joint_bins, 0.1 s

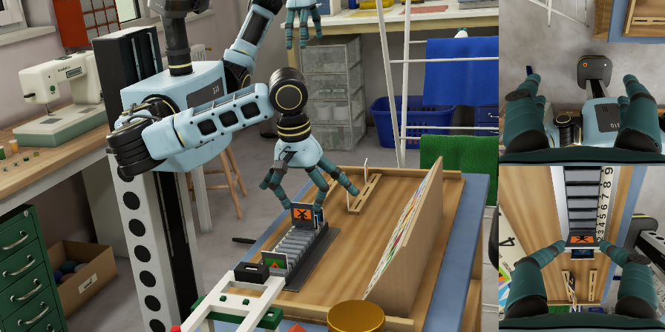R joints 104 62 -87 81 -78 103 24, 506 -359 97, 0 13 -99, -100 2 0, 42, tips 19 -29 131, 19 30 131, -19 92 115, -19 -92 115. L joints 160 37 -114 93 -35 109 -36, 341 162 310, 0 0 -100, 0 -100 0, 112, tips 19 66 131, 19 -66 131, -19 -66 131, -19 66 131. Torso joints 524. Base. Camera 891 -1329 560, -43 84 -35, 90 41 -12

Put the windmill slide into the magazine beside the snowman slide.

128 129 128 129 128 128 128 62 128 128 128 128 128 128 128 128 128 128 128 128 128 128 128 128 128 128 128 255 128 128 128 128 128 128 128 128 128 128 128 128 128 128 128 128
